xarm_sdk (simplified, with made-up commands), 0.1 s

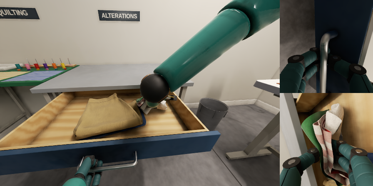R 576 -111 745, 76 -20 -62, -60 16 -79, 3, tips 0 -11 146, 12 9 148, -12 9 148. L 343 107 677, 85 0 -52, 52 -1 85, 0, tips 0 1 142, 12 -2 145, -12 -1 145. Base. Head -6 29. Camera 193 -9 991, 87 -9 -48, -10 -100 0
right.set_servo_cartesian([576.1, -110.9, 745.3, -128.1, 0.3, -104.7])
right.set_gripper_position(17)
right.move_thumb(0.0, -11.0, 146.4)
right.move_index(11.5, 8.7, 147.7)
right.move_middle(-11.5, 8.6, 148.0)
left.set_servo_cartesian([343.2, 106.7, 677.3, 121.3, -0.6, 89.7])
left.set_gripper_position(0)
left.move_thumb(0.0, 1.1, 142.4)
left.move_index(11.5, -1.7, 144.6)
left.move_middle(-11.5, -1.3, 144.8)
base.move(0.0, 0.0, 0.0)
head.move(-5.6, 28.6)

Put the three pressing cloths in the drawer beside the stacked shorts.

right.set_servo_cartesian([572.2, -108.7, 742.4, -128.1, 0.4, -105.5])
right.set_gripper_position(0)
right.move_thumb(0.0, 5.8, 138.8)
right.move_index(11.5, -4.1, 141.8)
right.move_middle(-11.5, -5.0, 141.9)
left.set_servo_cartesian([341.1, 106.5, 677.3, 121.4, -0.5, 89.7])
left.move_thumb(0.0, -18.1, 129.7)
left.move_index(11.5, 13.7, 136.3)
left.move_middle(-11.5, 15.2, 135.7)
